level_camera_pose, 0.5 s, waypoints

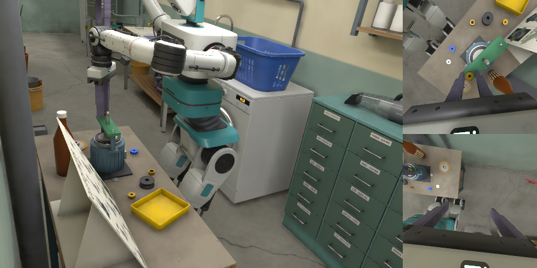R -390 226 1462, 0 100 0, -48 0 88, 128. L -294 469 1091, 0 100 0, -14 0 -99, 33. Base. Camera 1432, 5 43 90, 99 -11 0
R403557615500600500452500588128 L426617523500600500486500401033 B500500500

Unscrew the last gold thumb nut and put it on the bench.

L426617523500600500471500404000
